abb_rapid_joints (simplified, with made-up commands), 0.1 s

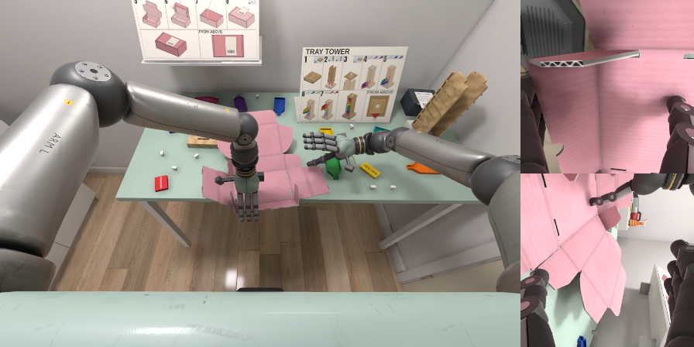R joints 64 41 -97 53 -20 69 34, 611 -176 907, 0 97 -25, -10 25 96, 126, tips 0 -75 145, 23 74 147, 0 74 147, -23 73 147. L joints 90 10 -122 88 -58 7 -8, 475 40 825, -11 -1 -99, 99 6 -11, 126, tips 0 76 144, 23 -74 146, 0 -74 146, -23 -74 146. Torso joints 789. Base. Head 0 56. Camera 123 -3 1504, 56 0 -83, 0 -100 0
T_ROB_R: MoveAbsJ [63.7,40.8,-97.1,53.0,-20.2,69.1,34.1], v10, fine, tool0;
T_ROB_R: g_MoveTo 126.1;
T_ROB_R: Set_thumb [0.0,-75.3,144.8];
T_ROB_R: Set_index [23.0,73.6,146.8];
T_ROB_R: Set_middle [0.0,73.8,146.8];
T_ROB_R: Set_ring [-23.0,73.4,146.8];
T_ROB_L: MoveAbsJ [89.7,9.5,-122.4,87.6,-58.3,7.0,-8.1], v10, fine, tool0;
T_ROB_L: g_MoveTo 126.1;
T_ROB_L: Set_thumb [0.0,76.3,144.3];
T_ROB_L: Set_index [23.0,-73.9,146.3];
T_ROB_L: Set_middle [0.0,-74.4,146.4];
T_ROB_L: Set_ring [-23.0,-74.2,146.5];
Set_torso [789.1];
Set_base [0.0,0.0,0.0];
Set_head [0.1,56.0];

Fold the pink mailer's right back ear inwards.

T_ROB_R: MoveAbsJ [63.7,33.7,-97.8,41.7,-18.4,68.2,33.9], v500, fine, tool0;
T_ROB_R: Set_thumb [0.0,-75.7,144.6];
T_ROB_R: Set_ring [-23.0,73.2,146.5];
T_ROB_L: MoveAbsJ [88.7,9.3,-123.0,85.2,-58.4,9.3,-9.7], v100, fine, tool0;
T_ROB_L: g_MoveTo 117.9;
T_ROB_L: Set_thumb [0.0,63.3,149.3];
T_ROB_L: Set_index [23.0,-62.7,150.5];
T_ROB_L: Set_middle [0.0,-71.8,147.6];
T_ROB_L: Set_ring [-23.0,-74.0,146.5];
Set_base [0.0,-0.1,0.0];
